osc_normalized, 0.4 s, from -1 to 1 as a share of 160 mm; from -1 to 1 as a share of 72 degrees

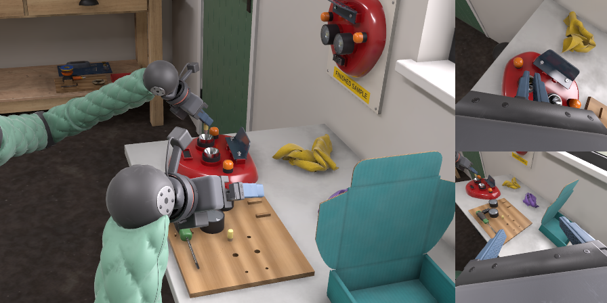R 653 8 1091, 44 79 -43, 87 -26 42, 110. L 522 689 900, 49 48 -73, 70 -71 0, 9. Camera 741 -808 1608, -9 88 -47, 99 12 4

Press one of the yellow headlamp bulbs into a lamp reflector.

[-0.001, 0.001, 0.001, 0.000, 0.000, 0.000, -1.00, 0.001, -0.008, -0.028, -0.001, 0.001, 0.007, 0.99]
